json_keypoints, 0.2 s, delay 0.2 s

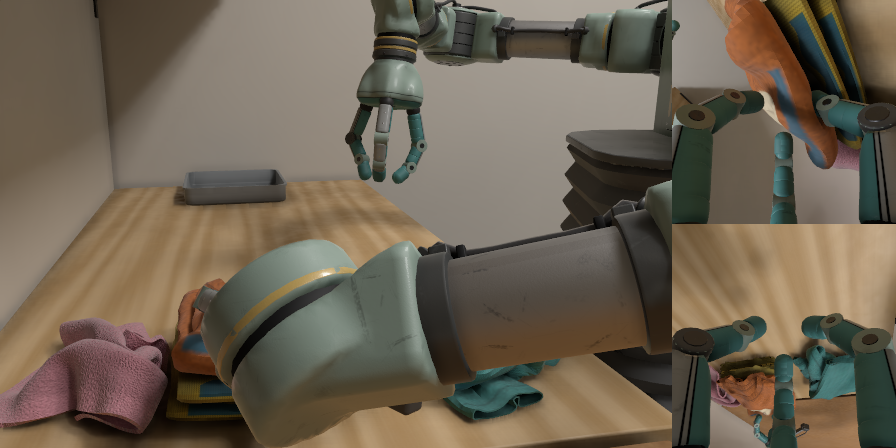R 477 -38 149, 8 18 -98, -87 50 2, 35, tips 0 -26 147, 22 13 146, -22 13 146. L 530 354 77, 33 -87 -38, -13 35 -93, 40, tips 0 28 147, 24 -14 147, -24 -14 147. Base. Camera 393 818 289, 17 -96 -24, -99 -17 0
{"right": {"points": [467.3, -59.9, 266.7, 501.0, -52.1, 148.5, 453.0, -24.6, 149.6], "thumb": [0.0, -25.6, 146.8], "index": [22.3, 12.7, 146.3], "middle": [-22.3, 12.6, 146.4]}, "left": {"points": [490.4, 457.7, 122.5, 525.8, 364.5, 49.4, 533.5, 343.1, 105.0], "thumb": [0.0, 28.3, 146.8], "index": [23.8, -14.0, 147.1], "middle": [-24.3, -14.2, 146.9]}, "base": [0.0, 0.0, 0.000]}

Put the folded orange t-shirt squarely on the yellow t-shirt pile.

{"right": {"points": [467.3, -60.2, 266.7, 500.9, -52.1, 148.6, 453.1, -24.8, 149.7], "thumb": [0.0, -25.5, 146.8], "index": [22.3, 12.5, 146.3], "middle": [-22.5, 12.8, 146.5]}, "left": {"points": [483.9, 477.0, 122.1, 518.5, 383.9, 48.2, 526.5, 361.9, 105.2], "thumb": [0.0, 29.3, 147.6], "index": [24.8, -14.0, 147.1], "middle": [-25.2, -14.2, 146.9]}}
